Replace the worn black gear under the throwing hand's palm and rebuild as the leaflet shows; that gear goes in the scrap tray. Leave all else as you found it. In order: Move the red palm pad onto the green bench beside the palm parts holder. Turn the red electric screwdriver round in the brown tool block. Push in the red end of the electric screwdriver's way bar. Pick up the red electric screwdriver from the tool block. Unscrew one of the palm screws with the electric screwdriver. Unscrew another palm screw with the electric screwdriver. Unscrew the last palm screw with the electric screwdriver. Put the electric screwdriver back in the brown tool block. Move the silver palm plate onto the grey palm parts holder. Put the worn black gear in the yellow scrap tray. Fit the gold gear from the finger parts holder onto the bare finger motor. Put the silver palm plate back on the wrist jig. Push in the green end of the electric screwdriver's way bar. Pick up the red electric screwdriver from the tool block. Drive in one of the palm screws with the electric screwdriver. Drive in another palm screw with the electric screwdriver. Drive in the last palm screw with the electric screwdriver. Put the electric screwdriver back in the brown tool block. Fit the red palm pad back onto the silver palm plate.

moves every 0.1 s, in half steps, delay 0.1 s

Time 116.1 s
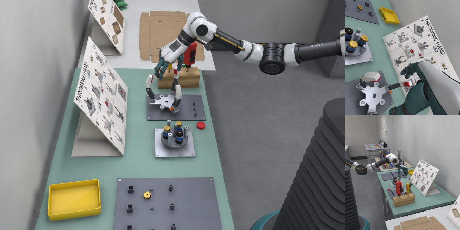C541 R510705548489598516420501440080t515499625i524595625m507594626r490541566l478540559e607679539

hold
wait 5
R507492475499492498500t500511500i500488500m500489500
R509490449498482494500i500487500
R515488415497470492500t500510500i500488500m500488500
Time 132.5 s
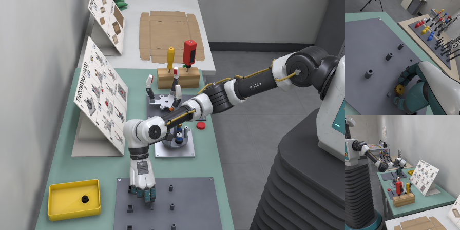C541 R494749432499600500524500403035t515522625i523571626m506572625r490540566l479539560e554693494

hold
Ri500493499m500489500
Rt500501499i500498499
Rt501506498i499494498m500499499
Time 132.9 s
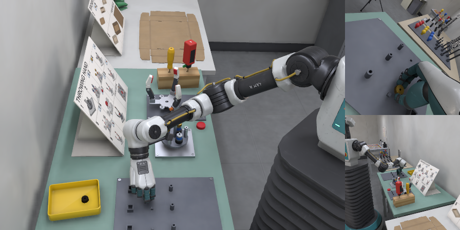C541 R494748432499600500524500403017t515530625i524563626m506562626r490540566l479539560e554693494

Rt501511496i499491498m500497498r500501498l500501498
Rt501514496r500500497l501500497
hold
Rt502512497r500500497l501500497
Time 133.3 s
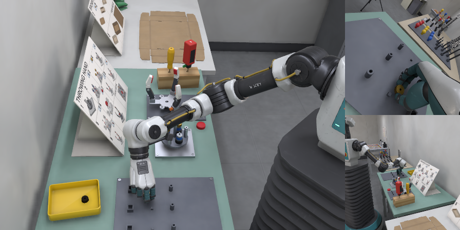C541 R494749432500600500524500403016t514531624i524562626m506562625r490540564l479539558e554693494

Ri498492498m500496498r500500497
Rl500500498
Rt502513497r500500497l500500498
Ri499491497l500500498
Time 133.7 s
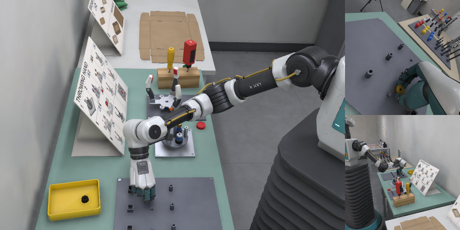C541 R494748432500600500524500403016t514531624i524562626m506562625r490540561l479539555e554693494

R502494499r500501497l500501498
R502476499t503514496m500496498l500501498
R501454494r500501498
R498434474500498500500m500495498l500501499
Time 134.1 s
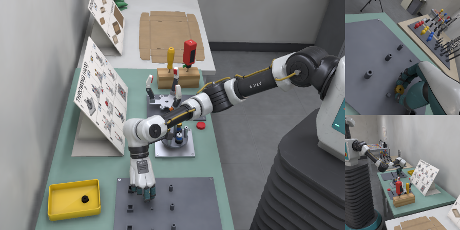C541 R494746432499600500524500403016t514531625i525561626m506562625r490541558l479540552e553692495

R497426448500496500500t503515495r500501499l500501499
R493430416502494499500
R489442397502494499500i497490497r499501499l500501499
R490452384502492499500r499501499
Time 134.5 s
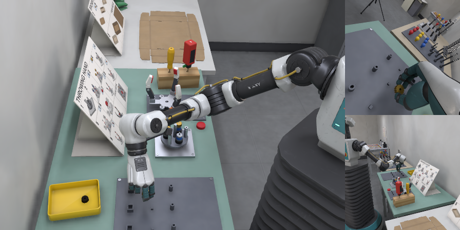C541 R492733418500600500527500404015t515531624i525562626m507562625r490542557l478541551e549694483

R490454384500492500500t502515496
R490452384500492500500r500501500
R489452387500494500500
R491454390500494500500
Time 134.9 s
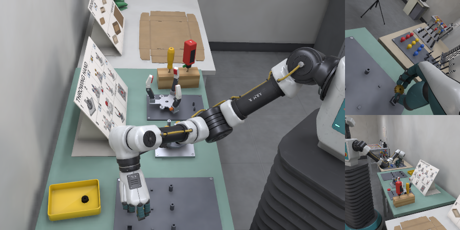C541 R490725396501600501532500405016t515531625i524562626m507562625r490543556l478542551e546694456

R492456394500494500500
R494462413501494502500
R496470436501496502500
R498482467
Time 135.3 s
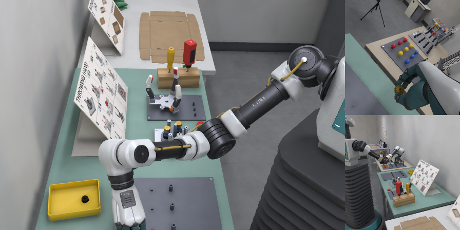C541 R488719380501600501535501406016t515531625i524562626m507562625r490543556l478542551e544689439

hold
R503496500
hold
hold
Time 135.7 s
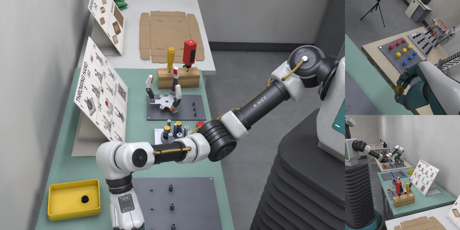C541 R488718378501600501536501407016t515531625i524562626m507562625r490543556l478542551e544686435

hold
B499500499
B494499492
B485498480
B474497464
